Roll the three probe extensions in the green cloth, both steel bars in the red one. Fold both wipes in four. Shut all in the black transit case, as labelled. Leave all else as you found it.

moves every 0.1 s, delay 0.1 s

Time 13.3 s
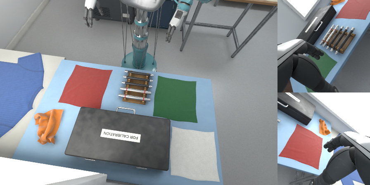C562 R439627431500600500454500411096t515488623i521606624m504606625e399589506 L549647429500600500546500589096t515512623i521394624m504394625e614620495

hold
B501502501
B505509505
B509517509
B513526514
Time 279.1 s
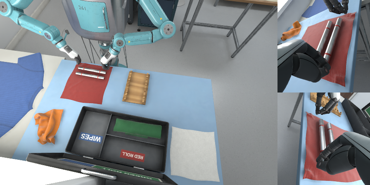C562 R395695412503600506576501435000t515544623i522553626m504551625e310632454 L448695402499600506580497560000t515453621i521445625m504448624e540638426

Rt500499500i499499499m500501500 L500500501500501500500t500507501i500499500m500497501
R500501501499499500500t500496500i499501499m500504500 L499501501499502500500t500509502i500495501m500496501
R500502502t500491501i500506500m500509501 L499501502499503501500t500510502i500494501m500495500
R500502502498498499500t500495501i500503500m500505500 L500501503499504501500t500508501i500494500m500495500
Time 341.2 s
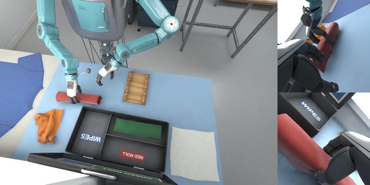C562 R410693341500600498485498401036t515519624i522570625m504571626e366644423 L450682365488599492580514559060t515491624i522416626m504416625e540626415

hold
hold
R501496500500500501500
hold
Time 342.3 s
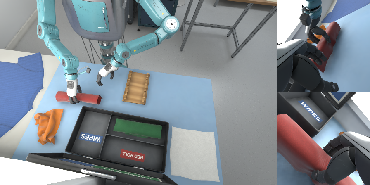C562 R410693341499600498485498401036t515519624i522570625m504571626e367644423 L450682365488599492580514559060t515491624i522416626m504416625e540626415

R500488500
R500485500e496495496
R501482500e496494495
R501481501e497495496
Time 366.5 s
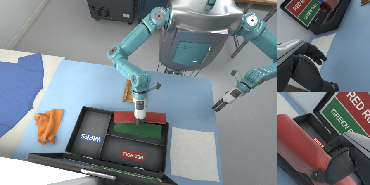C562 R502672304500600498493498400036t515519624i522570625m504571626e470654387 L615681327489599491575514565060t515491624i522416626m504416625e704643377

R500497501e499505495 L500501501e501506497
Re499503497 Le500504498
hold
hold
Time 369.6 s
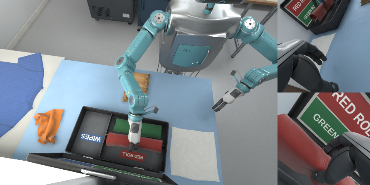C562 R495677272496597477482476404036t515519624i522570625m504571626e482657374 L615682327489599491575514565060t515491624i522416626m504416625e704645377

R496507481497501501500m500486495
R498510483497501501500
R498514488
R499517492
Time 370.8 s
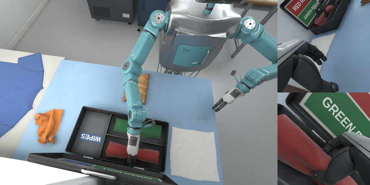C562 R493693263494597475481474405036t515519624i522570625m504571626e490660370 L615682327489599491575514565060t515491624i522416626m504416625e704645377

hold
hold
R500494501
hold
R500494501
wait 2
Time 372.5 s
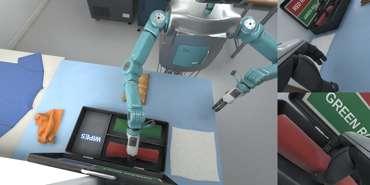C562 R493695264497598483481483403036t515519624i522570625m504571626e491658368 L615682327489599491575514565060t515491624i522416626m504416625e704645377

R501500503505500499500
R501500503505500500500
R501501504505500499500
R501500504505500499500
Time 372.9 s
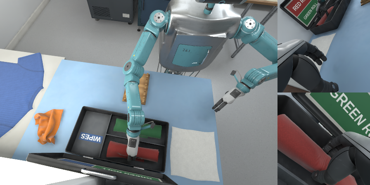C562 R494698266498600491481490402036t515519624i522570625m504571626e493656366 L615682327489599491575514565060t515491624i522416626m504416625e704645377

R501499503505500499500
R501498502504500500500
hold
R500496501501500500500
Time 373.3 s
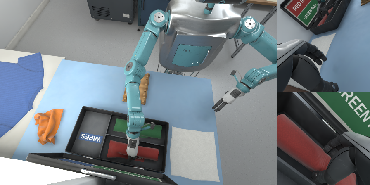C562 R494699267499600497480497402036t515519624i523570625m504571626e495655365 L615682327489599491575514565060t515491624i522416626m504416625e704645377

hold
hold
hold
R501499501t504536489
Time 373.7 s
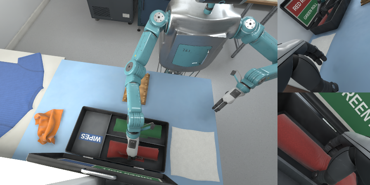C562 R494699267499600498480498402036t515519624i523570625m504571626e495655365 L615682327489599491575514565060t515491624i522416626m504416625e704645377

Rt503529492i498482495m500489496
Rt501514498i498494499m500497499
Rt500502500i499503500m500503499
R500496500t500501500i499504500m500503499
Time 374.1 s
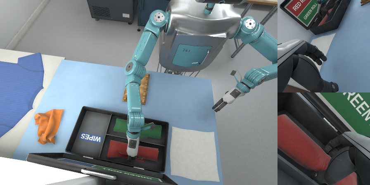C562 R494700267499600497481497402041t515517625i521573626m504573626e495655365 L615682327489599491575514565060t515491624i522416626m504416625e704645377

Rm500502499
Rt501503499i500501499m500501499
Rt501502499i500502499m500501499
Rt501500500i500503500m500502500
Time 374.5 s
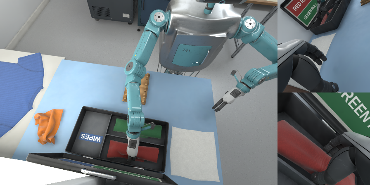C562 R494699267499600497481497402046t515517624i521577625m504577625e495654365 L615682327489599491575514565060t515491624i522416626m504416625e704645377

Rt501498500i500505500m500504500
Rt500497500i500502500m500503500
Rm500501500
Rt500496500i500501500m500502500
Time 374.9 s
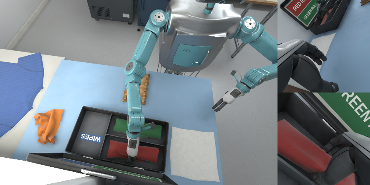C562 R494699267499600497480497402051t516515624i521580625m504581625e495654365 L615682327489599491575514565060t515491624i522416626m504416625e704645377

R500500500t500495500i500502500
Rt499494500
R500500500t499494500
Rt499493500i500502500m500501500
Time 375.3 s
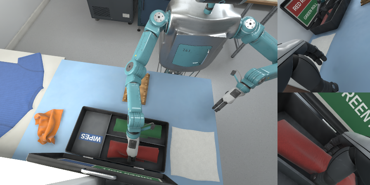C562 R494699267499600498480497402054t515513624i521582625m504582625e495654364 L615682327489599491575514565060t515491624i522416626m504416625e704645377

Rt499491499i500503500m500503500
Rt499491499
Rt499490499
Rt499489499
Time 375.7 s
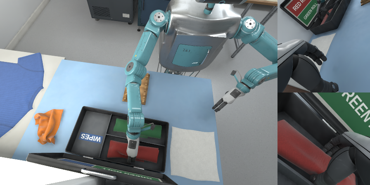C562 R494699266499600497480497402058t515512624i521585625m504585625e495654364 L615682327489599491575514565060t515491624i522416626m504416625e704645377

hold
Rt499486499i500502500m500502500
Rt499484499i500503500m500503500
Rt499483499
Rt499483498m500503500
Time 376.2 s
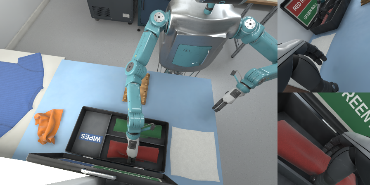C562 R494699266499600497480497402061t515510625i521587625m504586625e496654364 L615682327489599491575514565060t515491624i522416626m504416625e704645377

Rt500483498m500504500
Rt500482497
R500499503t500481497m500504500
R500497503m500504500
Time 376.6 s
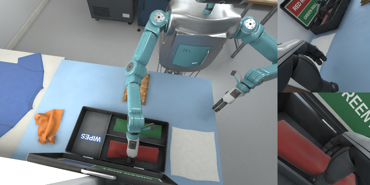C562 R494699266499600497480497402063t515509625i521588625m504587625e496654364 L615682327489599491575514565060t515491624i522416626m504416625e704645377

R500494503t500490499i500497500m500499500
R500489503t500498499i500494500m500497499
R500484503t500504499i500492500m500496499
R500484502t499497499i500504500m500503500
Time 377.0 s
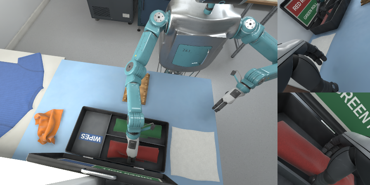C562 R494696267499600497480497402061t516508625i521583625m504585625e495653364 L615682327489599491575514565060t515491624i522416626m504416625e704645377

R500484500
R501483500i500506500
R502481501t500499500i500501500m499500500e495492500
R504483502499500500500t500501500i500499500m500499500
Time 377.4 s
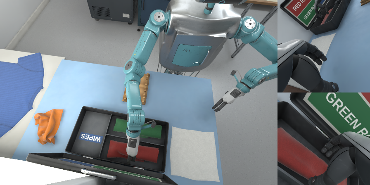C562 R494689267499600497480497402068t515505624i521588625m504588625e493650364 L615682327489599491575514565060t515491624i522416626m504416625e704645377

R506485502498499500500t500502500i500498500m500498500
R509486502497499501500t500505500i500497500
R511486503496499501500t500503500m500498500
R511488503t500504500i500497500
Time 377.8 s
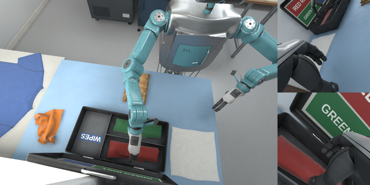C562 R497682268498600494481494402063t515508624i521586625m504586625e491651365 L615682327489599491575514565060t515491624i522416626m504416625e704645377

R509490502498500500500t500501500i500499500m500498500
R507493501498500500500
R504495501498499500500t500499500
R502497501
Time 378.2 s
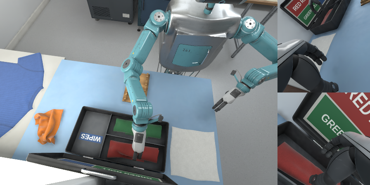C562 R501679269498600490482490402059t515510624i521584625m504585625e490652366 L615682327489599491575514565060t515491624i522416626m504416625e704645377

hold
hold
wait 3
R500501499
hold
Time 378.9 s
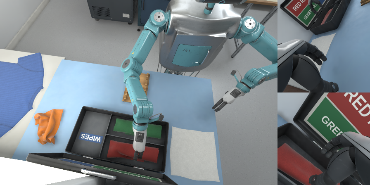C562 R501678269498599490483489402060t515509624i521584625m504584625e490652366 L615682327489599491575514565060t515491624i522416626m504416625e704645377

hold
hold
R504500500 L499500495500499500500
R509500500t500501500i500499500 L498501490500497500500t500499500
R515501500m500499500 L497501484500495500500i500501500m500501500
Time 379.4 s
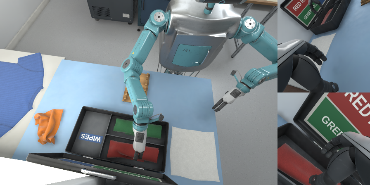C562 R502678269498599490483489402060t515510624i521584625m504584625e491652366 L614682326489599491574514566060t515490624i522416626m504416625e703645375

R520501501500499500500t500502500i500498500m500498500 L496502479500494500500
R525500501500498500500t500504500i500497500 L494502474500493500500t500496500i499502500
R527500501501498500500t500502500i500498500m500498500 L494502471501491499500t500498500m500502500
R529501500501498500500t500504500i500498500 L493502470501491499500t500497500i500502500
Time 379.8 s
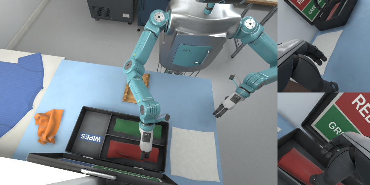C562 R511678269498599490484490402055t515512624i521582625m504583625e495653364 L612683316490599490567514573056t515488624i521417626m504417625e697647369

R528501500500498500500t500501500i500499500m500498500 L493503470500491500500t500493500i500505500m500503500
R529500501500498500500 L494503470500491500500t500499500i500501500m500501500
R529500501i500499500m500498500 L494503470500491500500t500495500i500503500m500503500
R529500500500498500500 L493502470500491500500t500503500i500499500m500501500
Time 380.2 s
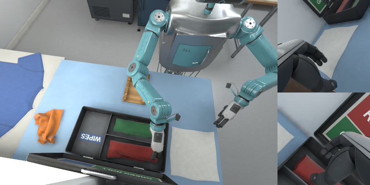C562 R524679269498600490487490401052t515514624i521581625m504581625e501654362 L610684303492599491557512581050t515484624i521420626m504419625e689649363

R529501501501498500500e513497495 L493502470500491499500t500502500i500501500m500501500
R528501501501498500500t500504500i500497500m500499500 L494503470500491499500t500502500
R528500501500498500500t500502500i500498500m500498500 L494503470499491500500t500499500e478498486
R529501501500498500500t500504500i500498500 L494503470499491500500t500499500m500501500e477497486
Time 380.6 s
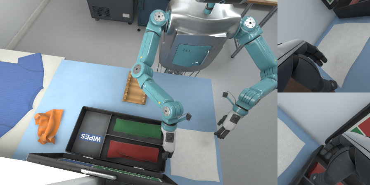C562 R536679269498600491490491401049t515515624i521578625m504579625e507653360 L607685290494599491546511588050t515485624i521421626m504420625e679649357

R528502500500498500500t500508499i500495499m500496499 L493502469500491500500
R526508500501498500500t500501500i500499500m500499500 L493503470500491499500t500496500i500503500m500502500
R522515501502498499500 L494505471500491499500t500499500i500502500m500502500
R516522501503499499500 L494510472501491499500t500497500i500503500
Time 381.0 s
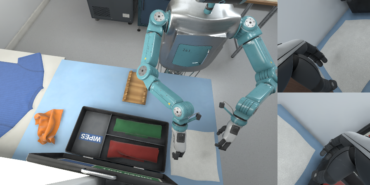C562 R548681269499600492493492401042t515519624i521576625m504577625e514653358 L604686277496599490533510594046t515483625i521423626m504422625e668648351

R510526500503499500500m500499500 L494513473503492499500t499500500i500501500
R508525500502499500500 L495515477504493499500m500501500
R506521501502500500500 L496516482503495499500t500501500
R505516501502500500500 L498513488502496499500
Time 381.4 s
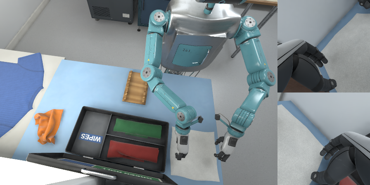C562 R552692270499600496494496400044t515517624i521577625m504576625e518656359 L602692266499600495523505597044t515483625i521424626m504423625e654648348

R503511500 L499509492502497499500
R502506500 L499505496
hold
hold
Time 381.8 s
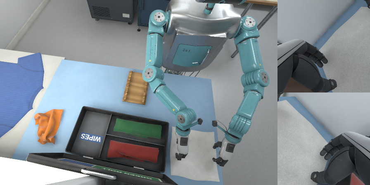C562 R553696270499600497494497400044t515517624i521577625m504576625e519656359 L601696264500600498520502598044t515483625i521424626m504424625e649647348

hold
R499502500 L500502500
R499503500 L500503500
R500505500 L500505500
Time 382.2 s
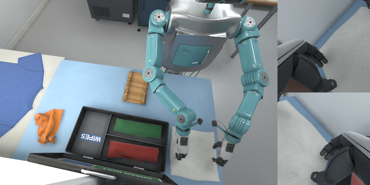C562 R553696270499600497494497400044t515517624i521577625m504576625e519657359 L601696264500600497519503598044t515483625i521424626m504424625e649648348

R500507500 L500507500
R500509500 L500509500
R500509500 L500509500
R500509500 L500509500
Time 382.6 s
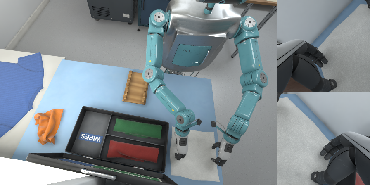C562 R553699270499600497494497400044t515517624i521577625m504576625e520658359 L601699264500600498519503598044t515483625i521424626m504424625e649649348

R500508500 L500508500
R500506500 L500506500
R500504500 L499504500
hold
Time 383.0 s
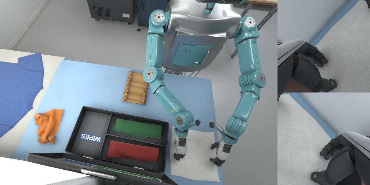C562 R553702270499600497494497400044t515517624i521577625m504576625e520659360 L601702264500600497519503598045t515483625i521424626m504424625e648650348

L500503500
R500502499 Lt501500500
hold
hold
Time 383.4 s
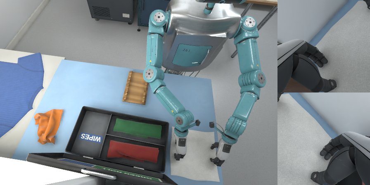C562 R553702270499600497494497400044t515517624i521577625m504576625e521659360 L601702264500600498520502598044t514483624i521424626m504424625e648650348

Rt500502500i500498500m500498500 Lt501498500i500502500m500502500
Rt500506500i500496500 Lt501496500i500504500
Rt501513498i500492499m500496499 Lt501498500i500501500
Rt501518496i500490498m500494498
Rt501513498i500492499m500494499 Lt501497500i500501500m500502500
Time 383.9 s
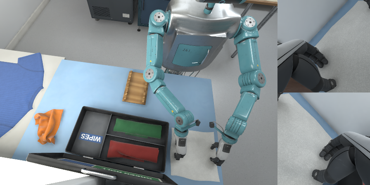C562 R554702270499600497494497400026t516529623i521569624m504572624e521659360 L601702264500600498520502598041t515482624i521426626m504425625e648650348

Rt500505500i500496500 Li500504499m500501500
Rt500499501 Lt501491499i500508499m500503500
Rt500497501m500498500 Lt500499500i500501500m500501500
Ri500501501m500498501 Lt501495499i500503499m500503499
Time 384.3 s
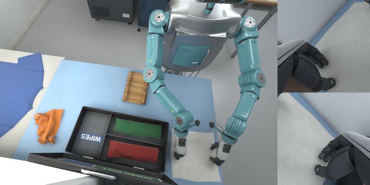C562 R553703270499600497494497400018t516533622i521565624m504567624e521659360 L601702264500600498520502598033t515477624i521431625m504428625e648650348

Rt500496501i500502501m500500501 Lt501489498i500507499m500505499
Rt499493502i500504501m500502501 Lt501486497i500509498m500505499
Rt499491502i500504501m500504501 Lm500504499
Rt499492501i500504500m500503500 Lt500497500i500502500m500503500
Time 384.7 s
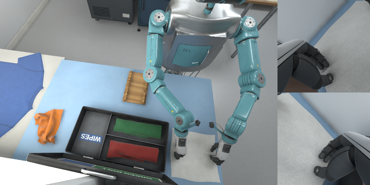C562 R553702270499600497494497400025t515528624i521568625m504569625e521659360 L601703264500600498519502598015t516466621i521439623m504433624e648650348

Rt500493501m500502500 Lt500503502i500499501
Rt500494501 Lt500505502m500500501
Lm500501501
Rt500499500i500498500m500498500
Rt500505499m500499500 Lt499504501i500498501m500500501
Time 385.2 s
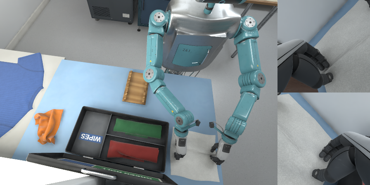C562 R553702270499600497494497400032t515523625i521570625m504570625e521659360 L601702264500600497520503598016t516468623i521438624m504435625e648650348

Rt500502500i500499500m500499500 Lt499505501i500495501m500498500
Rt500504500i500499500m500499500 Lt499506501i500494501m500496500
Rt501507498i500496499m500498499 Lt500506501
Rt500499500i500500501m500499500 Lt500506501i500497500
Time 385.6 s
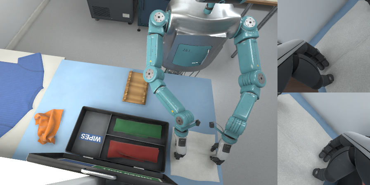C562 R553702270499600497494497400026t515527624i521568625m504568625e521659360 L601702264500600497520503598024t515472623i521433625m504432625e648650348

Rt500499500i500499500m500498500 Lt500503501i501500500
Rt500502500i500499500m500499500 Lt500497500i500503499m500501500
Rt501510498i500493498m500497499 Lt501492499i500507499m500503500
Rt501514497i500492498m500496499 Lt501487497i499509498m500505499
Rt501513497i500492498m500495499 Lt501487496i500509498m500505498
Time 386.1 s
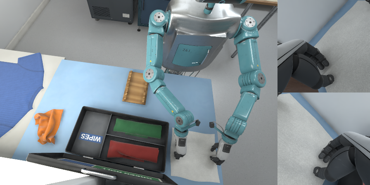C562 R553703270499600497494497400016t516534623i521563624m504566624e521659360 L601702264500600498519502598018t516468623i521437624m504433625e648650348

Rt501510497i500494498m500496499 Lt501490497i500507498m500504499
Rt500506498i500495499m500496499 Lt501493498i500505499m500504500
Lt500494499i500504499m500503500
Rt499499501i500499500m500498500 Lt500494498i500505498m500503499
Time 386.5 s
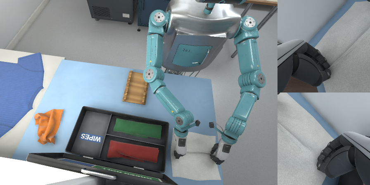C562 R553703270499600497494497400000t517545620i521556623m504560623e521659360 L601703264500600497519503598001t517458621i521444623m504439624e648650348

Rt499488504i500507502m500503502 Lt500493497i499506498m500503499
Rt499494503i500503502m500502502 Lt500494498m500502500
Rt499491503i500504502 Lt500496499i500505499
Rt500499501 Lt500497499
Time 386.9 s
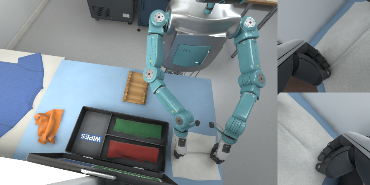C562 R553702270499600497494497400008t516538623i521560625m504561625e521659360 L601703264500600497519503598000t516457621i520443623m504442623e648650348

Rt500504499i500498499m500498499 Lt500499500i500503500m500499501
Lt499501501i500502500
Rt500502500i500499500m500499500 Lt499503501i499500500m500499501
Lt499503502m500499501
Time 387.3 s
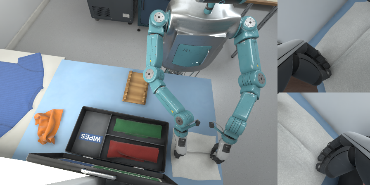C562 R553702270499600497494497400005t515540623i521560625m504560625e521659360 L601702264500600497519503598002t515460623i520444624m504441624e648650348

Rt500498501i500501501 Lt500503502i500499501
Lt500503501i501498501
Ri500501500 Lt500499500i500502500m500501500
R500500500t500498501 Lt501492497i500507498m500503499
Lt502485494i499511496m500505498
Lm500505498
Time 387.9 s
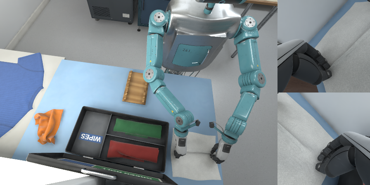C562 R553702270499600497494497400007t515538624i521560625m504560625e520659360 L601702264500600497519503598000t516459623i521445624m504443624e648650348

Rt500498500 Lt501486495
R500499500t500494501m500501501
R500498500t500493501
R500497500 Lt502486494i500511496m500502500
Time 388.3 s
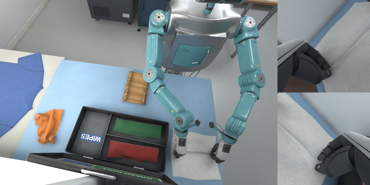C562 R553702270499600497494497400011t515535624i521561625m504561625e520659360 L601702264500600497520503598000t516458623i520445624m504446623e648650348

R500497499t500499500 L500500499
R500497499 L500499499
R500497500t500496500i500505501m500504500 L500496500t501485494m500502499
R500497500m500505500 L500493500
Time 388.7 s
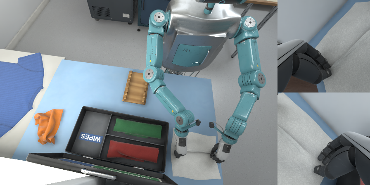C562 R554701270499600497494497400014t515532625i521561625m504561626e520658360 L601702264500600498519502598000t516458623i521445625m504447623e648650348

R500497500 L500491500
R500497500t500493500i500507500m500507500 L500489500
R500497500t500497500i500503500m500503500 L500489500
R500498500t500493500i500507500m500507500 L500490500
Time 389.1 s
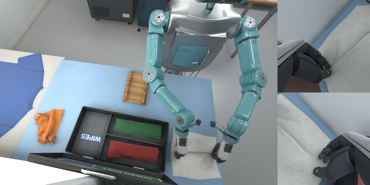C562 R553699270499600497494497400028t515526625i521568626m504569626e520658359 L601698264500600497519503598000t516457623i521445625m504447623e649648348

R500498500t500498500i500502500m500501500 L500492500
Rt500493500i500506500m500506500 L500494500
R500499500 L500496500
hold
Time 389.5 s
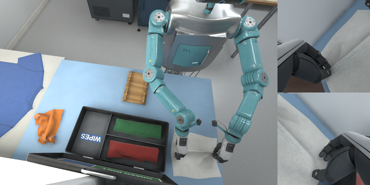C562 R553699270499600497494497400039t515520625i521574626m504574626e520658359 L601695264500600497520503598000t516457623i521445625m504447623e649647348

hold
hold
R500501499
R501502498i500501500m500501500
R503503497500501500500
